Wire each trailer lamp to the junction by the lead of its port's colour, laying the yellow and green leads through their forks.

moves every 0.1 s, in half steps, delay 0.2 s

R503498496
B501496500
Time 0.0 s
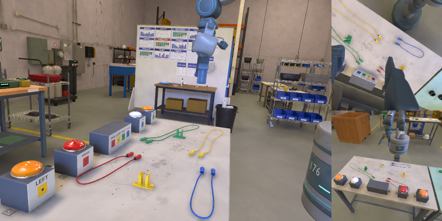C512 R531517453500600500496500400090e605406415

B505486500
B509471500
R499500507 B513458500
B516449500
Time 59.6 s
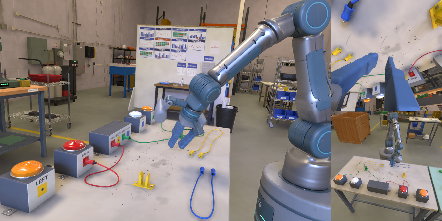C512 R511575442468588534406476475023e604459434

R569510477505538497500
R568516478505538497500
R562524481507536496500
R552526484507532496500
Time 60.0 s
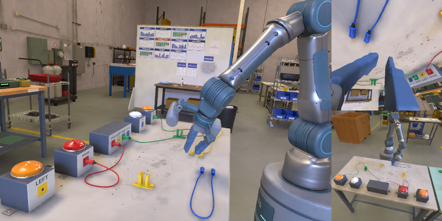C512 R525577437480587545403477500023e607459430

R536522488503522496500
R524516494501514497500
R513506500502508499500
hold
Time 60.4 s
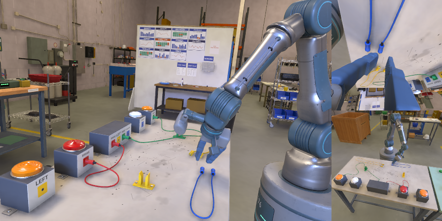C512 R534582434491586551404479519023e603460426

hold
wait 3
R501500502
hold
hold
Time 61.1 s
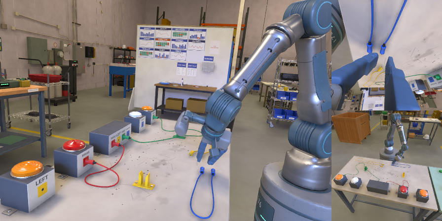C512 R535583434493585552405479521023e602461425

hold
R503508501498500501495
R502520499
R503532501
R502538499
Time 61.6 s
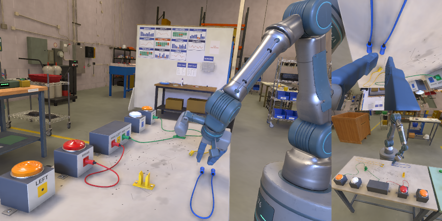C512 R535584434493585551405479521023e602461425

R506534499
R506524499500500500500
R505516502
R503512501
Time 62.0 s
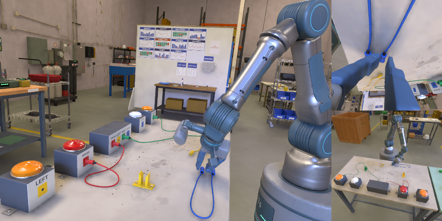C512 R535591433493585551405479521018e597463423

R503506501
R503502501
hold
R503502501499500498482
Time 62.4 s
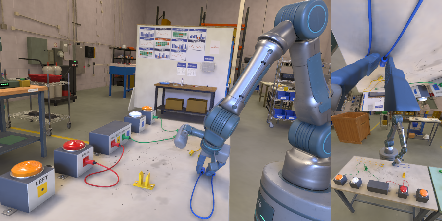C512 R536594434493585552405479521018e595464422

hold
hold
hold
hold
hold
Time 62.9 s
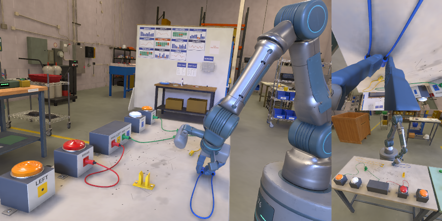C512 R536594434493585551404480521012e595464422

R501498502500500500507
R501496502501500502500
R499496503502500508500
R501496502502500512500
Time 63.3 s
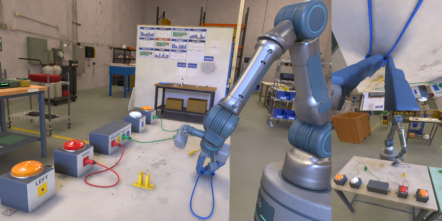C512 R536594434493585551404480521011e595464422

R503500501501500511500
R503502501
R503502501
hold
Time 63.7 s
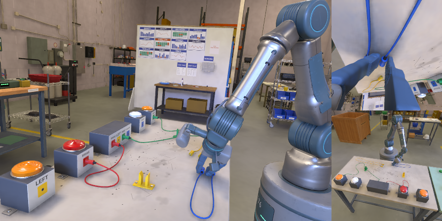C512 R536594434488584552406473521018e596464422

R501502502500500500483
hold
hold
hold
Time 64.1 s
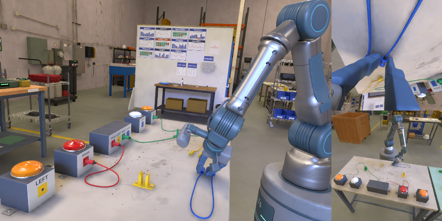C512 R536594434488584552406473521018e596464422

hold
hold
hold
hold
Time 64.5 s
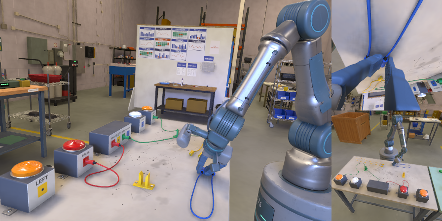C512 R536594433488584553406473521012e596464422

hold
R498492505498496501500
R495480507496490502500
R490460512492480502500
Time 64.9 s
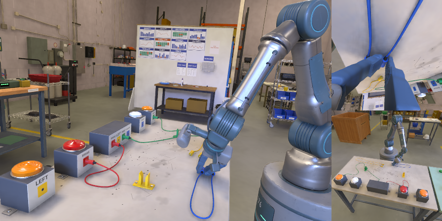C512 R536594433488584553406473521012e596464422

R487446514489472501500
R480442517489468501500
R474444523489466501500
R466452529489466501500
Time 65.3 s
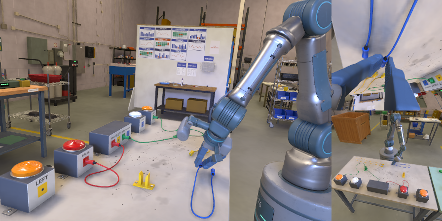C512 R533587435480586546404473510012e605460427

R462460536489464501500
R458474540491464500500
R454484545493464499500
R447492550493462499500
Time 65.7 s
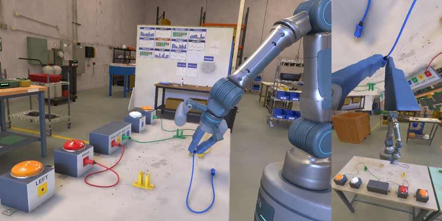C512 R526577441470590533405473488012e615456434

R445496554493462499500
R442498558496462500500
R442498558497462499500
R440498559500462500500
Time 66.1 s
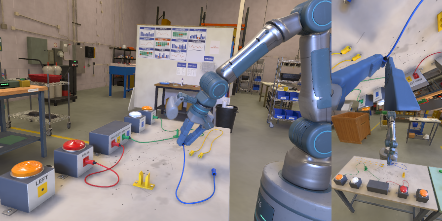C512 R515576451464592519411473465012e612457439

R440496559501462502500
R440496559504462503500
R440496561505462504500
R440498561505462504500
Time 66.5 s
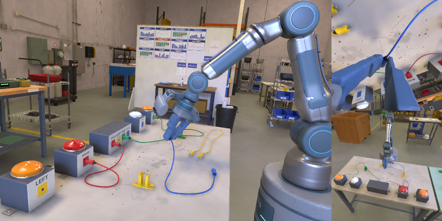C512 R502576463461592508423472442012e603460445

R438498562505462506500
R439502559507462510500
R440506559507462512500
R445516554507464512500
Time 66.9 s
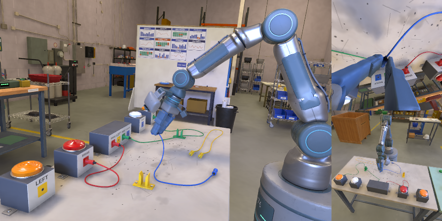C512 R489575476458591499442473423012e592465453

R449528549507466512500
R459542538505474513500
R468546526505482513500
R480538513503490510500
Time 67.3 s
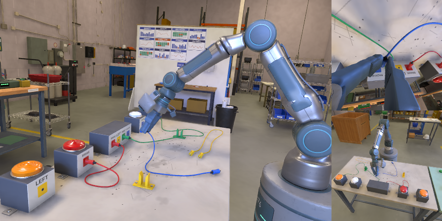C512 R476579488452587491467473410012e582473462

R488526504503496505500
R496512500502500504500
hold
hold
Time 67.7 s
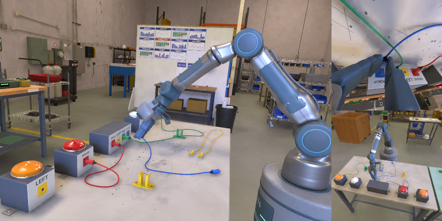C512 R471588492447584488477472407012e576479467

hold
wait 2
R502496495
hold
R502496495
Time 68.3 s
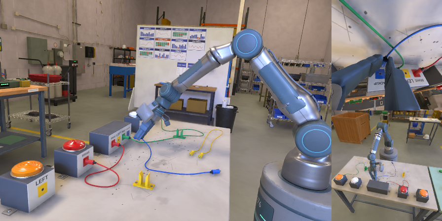C512 R471589492447584489477472407012e576479467

hold
hold
hold
R494490501
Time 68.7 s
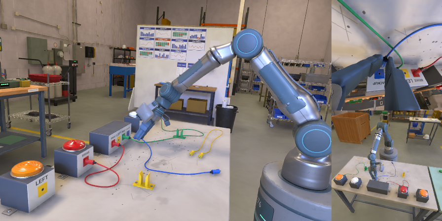C512 R471588491447584489477472407012e576479467

R484484504
R480484506
R484488504
R488490502
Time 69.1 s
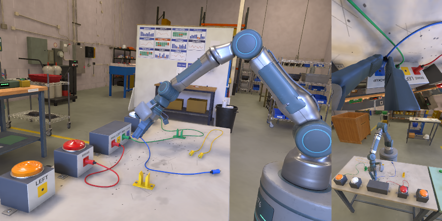C512 R468587492447584488477472407012e575479467

R489494501
R489496501
R488498502
R486496503
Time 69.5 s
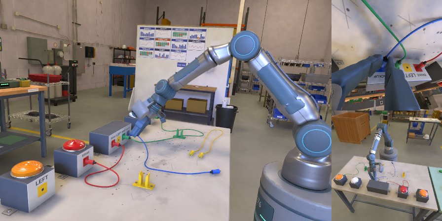C512 R465586493447584489477473407012e574481467

R480496506
R476496506
R474496507
R478496505
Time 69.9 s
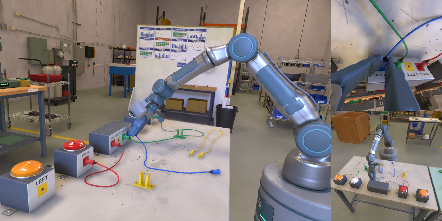C512 R463586494448584488476472407012e572482468

R481496503
R495498498
R506498495
R511496494
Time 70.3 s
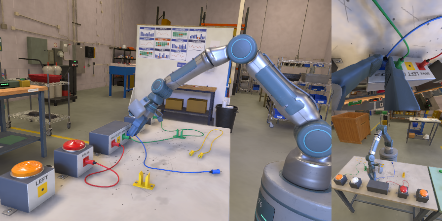C512 R463586494449585488476472407012e570484469

hold
hold
R496496497
R489498501
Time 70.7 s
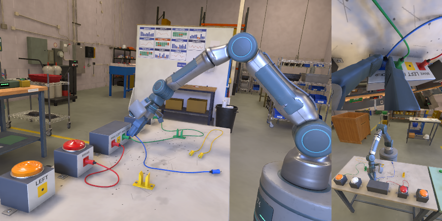C512 R463586494447584489476473407012e572482468

R492498502
R497498499501500502511
R501498497
R502498495
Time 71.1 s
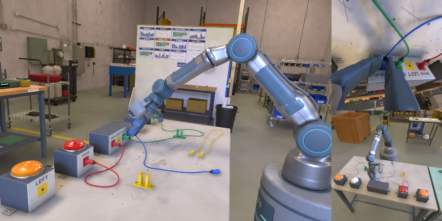C512 R463586494448584488476472407012e571483468

hold
R504494495501498502500
R511490494500492500500
R515486490500484500500
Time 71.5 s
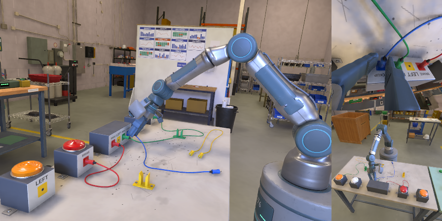C512 R462586494447584489477473407023e572482468

R524480485500472500500
R528476481500464500500
R532472479498460501500
R534474478498460501500
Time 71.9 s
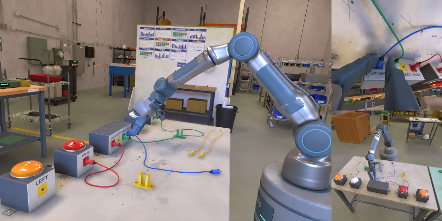C512 R466583491449584481491473404023e573481469

R534478478500460500500
R534480475499460498500
R534482475499460498500
R534484475500460500500
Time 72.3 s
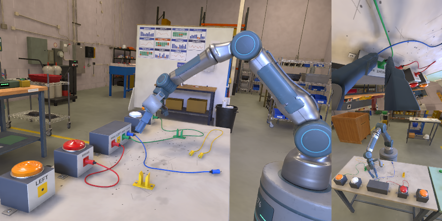C512 R473579487457584467519473406023e576480470

R536486474500460500500
R537488471499460498500
R537490471499460498500
R535492472500460500500
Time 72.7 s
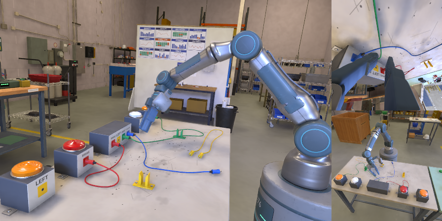C512 R480576482468584456545473415023e576480471

R537494471500460500500
R538496469499460498500
R538498469499460498500
R537498471499460498500
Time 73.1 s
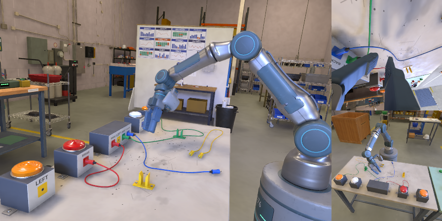C512 R487575477482584449567473431023e576480471

R538498473500460500500
R537496471500460500500
R539496471500460500500
R537496471499460498500
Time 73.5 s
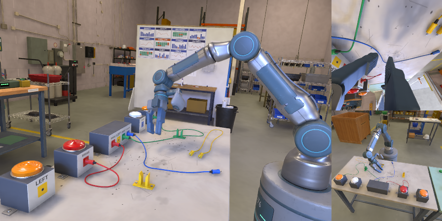C512 R495575472498584446584472454023e574481469

R538498473499460498500
R538498473500460500500
R540498472500460500500
R538496473500462500500
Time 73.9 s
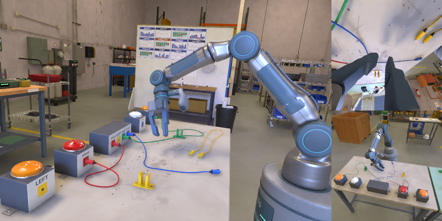C512 R502575466514584447594472480023e573481467

R538498473502460499500
R538498473502460499500
R538496473500460500500
R536496474499460498500
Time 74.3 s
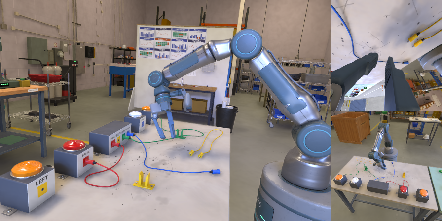C512 R510575461528584454596472508023e573480463

R536498474499460498500
R534498475502460499500
R537498476502460499500
R537496476500460500500
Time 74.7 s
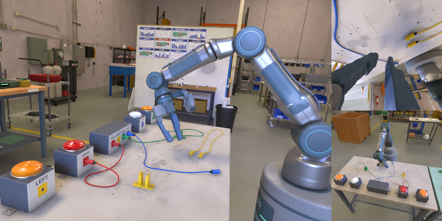C512 R517575456541584464589472535023e573478457

R535498477500462500500
R535498477500462500500
R535498477500460500500
R535496477500460500500
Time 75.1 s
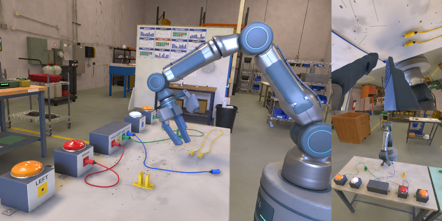C512 R525575451549584477576472559023e575475451

R535498477500460500500
R535498477500460500500
R534498478500460500500
R532500479500460500500
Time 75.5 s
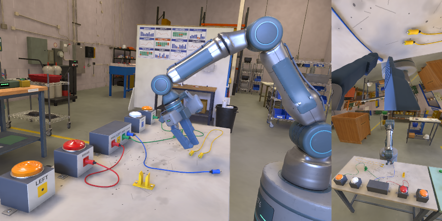C512 R532575447554584492555472578023e578472445

R532502479500462500500
R532504479500462500500
R531506481500460500500
R529508482500460500500
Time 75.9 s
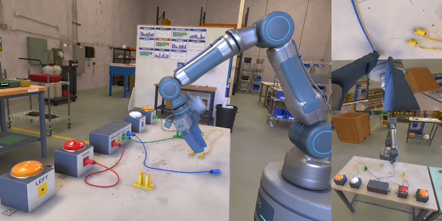C512 R538576442554584508531471591023e582469439

R526512482501460502500
R526514482501460502500
R525516482500462500500
R522518486500464500500
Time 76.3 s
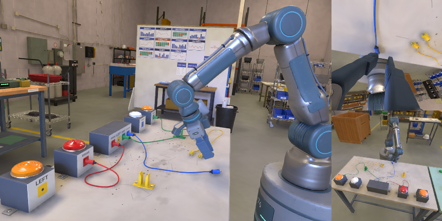C512 R544578438549584524503471596023e587467433

R517518489500470500500
R514512493500480500500
R507504496498490501500
hold
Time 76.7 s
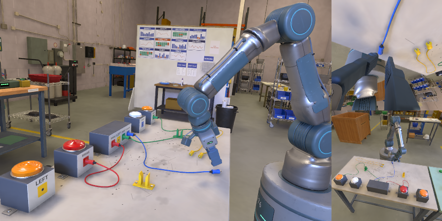C512 R548582435542584535480471593023e590465429

hold
R503498501
R503500501
R504510503
R504520503
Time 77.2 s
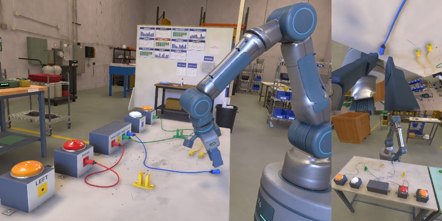C512 R548583435540584536478471593023e591465428

R504532503
R504538503500500500495
R504534500
R504526498
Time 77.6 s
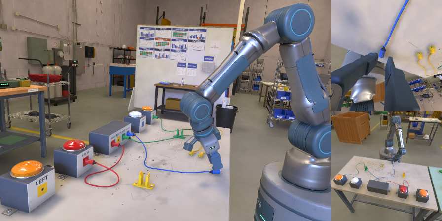C512 R549587435540584536478471593023e589466428

R504518498
R502514499
hold
R501504502500500500483
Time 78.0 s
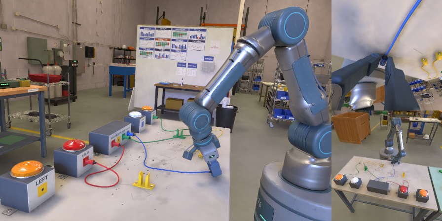C512 R549593435541584536478471593018e585469427

hold
hold
hold
hold
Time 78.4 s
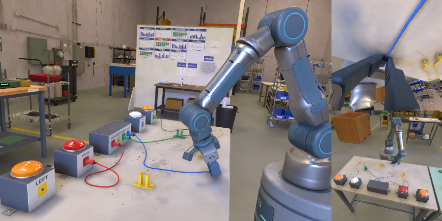C512 R549594435541584536478472593013e584469427

hold
R500494504500506500500
R497482506500516500500
R493466508500526500500
R491454509500534500500
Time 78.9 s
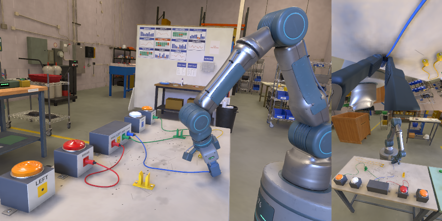C512 R549594435541584535479471593013e584469427

R489450508500538500500
R485452510500538500500
R484458513502538499500
R481464515502538499500
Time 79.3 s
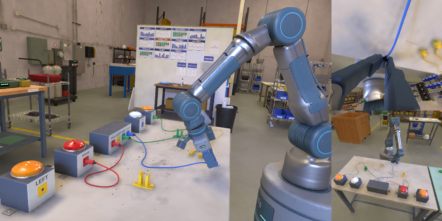C512 R547586436548584525501471596013e585468431

R475470518500540500500
R473474521500540500500
R472480524500538500500
R467486524500538500500
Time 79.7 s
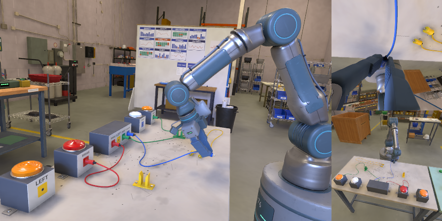C512 R542578439553584511527471592013e584468436

R464492526500538500500
R460496528500538500500
R460498528500538500500
R459498529500540500500
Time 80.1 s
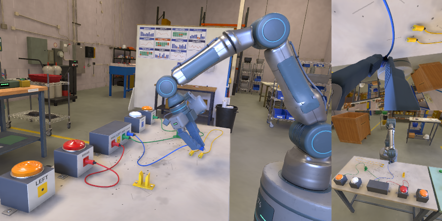C512 R535575444554584495552471580013e580471442

R459498530500540500500
R459498530500538500500
R459498530500538500500
R459498530501538502500
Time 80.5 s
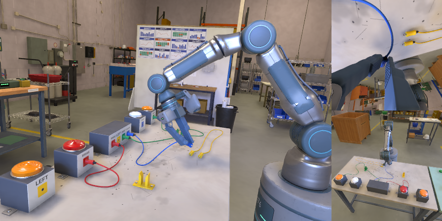C512 R525575450551584480573471562013e575475450

R462498531501540502500
R465498532501540502500
R466498534500538500500
R467498536500538500500
